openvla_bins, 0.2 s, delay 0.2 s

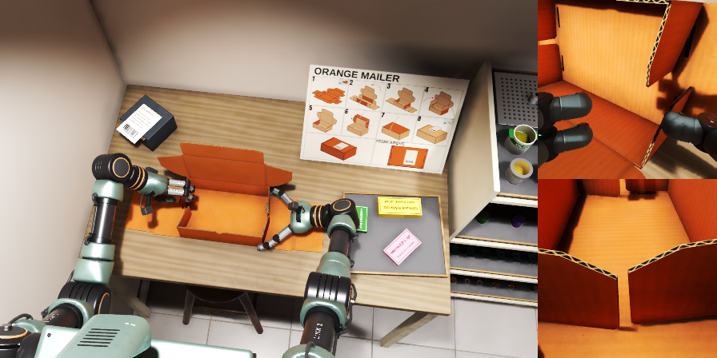R -13 109 1465, -90 5 43, 13 -91 39, 126, tips 0 -86 138, 12 83 140, -12 81 141. L -232 52 1402, 59 33 74, -81 18 56, 44, tips 0 31 130, 12 -30 130, -12 -30 130. Base. Camera 1398, 0 -42 -91

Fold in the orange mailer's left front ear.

128 128 128 128 128 128 255 128 128 128 128 128 128 128 128 128 136 138 148 130 143 127 90 128 128 128 128 128 128 128 128 128 128 128 128
